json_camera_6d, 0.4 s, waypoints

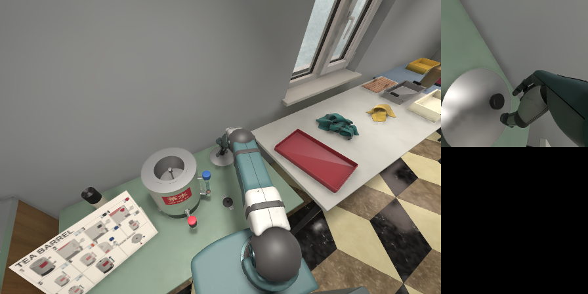R 22 11 1212, 28 49 82, -53 -63 56, 31, tips 15 15 124, 15 79 125, 6 43 74. Base. Camera 990, 0 -66 -75
{"arm": {"position": [0.022, 0.011, 1.212], "rotation": [-0.799, 0.595, -0.088, -0.533, -0.633, 0.561], "gripper": 0.031, "thumb": [0.015, 0.015, 0.124], "index": [0.015, 0.079, 0.125], "middle": [0.006, 0.043, 0.074]}, "base": [0.000, 0.000, 0.000]}

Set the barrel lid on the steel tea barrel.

{"arm": {"position": [0.012, 0.030, 1.222], "rotation": [-0.790, 0.606, -0.097, -0.548, -0.626, 0.555], "gripper": 0.031, "thumb": [0.015, 0.015, 0.124], "index": [0.015, 0.079, 0.125], "middle": [0.006, 0.043, 0.074]}, "base": [0.000, 0.000, 0.000]}
